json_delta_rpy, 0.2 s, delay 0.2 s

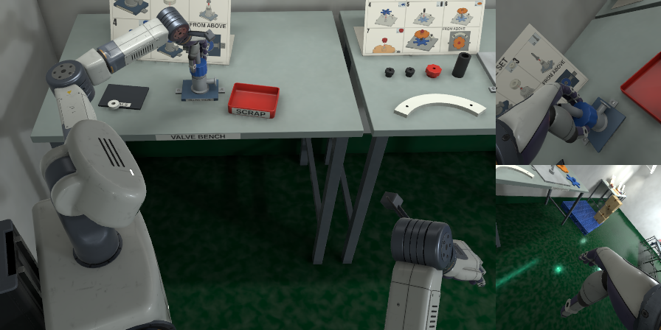R 607 -212 237, 0 0 -100, 100 0 0, 96, tips 15 -12 123, 21 106 124, 4 106 125, -13 107 122, -28 104 102. L 440 744 116, 0 0 -100, -65 -76 0, 47, tips 14 -15 124, 24 -77 126, 6 -77 125, -10 -40 59, -21 -39 54. Base. Camera 117 -511 1046, 25 63 -74, 93 -36 0

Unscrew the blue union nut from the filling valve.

{"left": {"position": {"x": -0.3, "y": 0.2, "z": 0.2}, "rotation": {"roll": -0.1, "pitch": 0.1, "yaw": 24.0}, "grip": 0.34, "index": {"index_x": 0.0, "index_y": -1.2, "index_z": 0.3}}}
